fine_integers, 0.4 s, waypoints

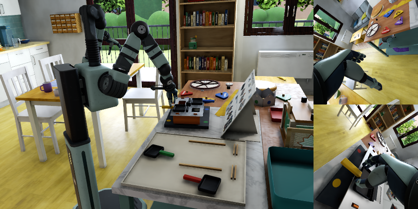R 422 -177 968, 3 -4 -100, 76 65 0, 42, tips 12 12 104, 20 67 106, 5 67 105, -9 34 55. L 346 424 1200, 0 0 -100, -100 0 0, 81, tips 13 10 103, 18 -89 104, 3 -89 105, -11 -90 102. Base. Camera -368 -1379 1518, 46 81 -36, 86 -51 -5
42224,-17711,96801,12921,28155,-313,4243,1212,1197,10414,2049,6680,10563,500,6719,10489,-877,3410,5540,34601,42388,120008,22201,-22201,-7,8060,1261,1028,10332,1774,-8899,10427,335,-8948,10526,-1055,-9013,10208,0,0,0

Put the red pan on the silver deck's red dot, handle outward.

41682,-25990,98716,19077,24407,-127,4178,1226,1125,10414,2042,6659,10512,500,6620,10489,-877,3415,5519,34532,42349,120040,22211,-22211,2,8060,1261,1028,10332,1774,-8899,10427,335,-8948,10526,-1055,-9014,10208,-3,-6,0
